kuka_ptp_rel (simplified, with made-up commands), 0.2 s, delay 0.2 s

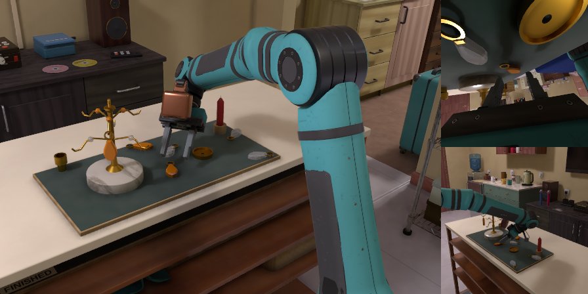R joints 24 19 95 30 106 -144, 677 -159 54, -35 69 -64, -89 -46 0, 48. Camera -57 567 615, 56 -69 -47, -77 -64 3

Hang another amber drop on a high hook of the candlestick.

PTP_REL {A1 -0.54, A2 -0.40, A3 1.55, A4 0.21, A5 -1.23, A6 -0.16}
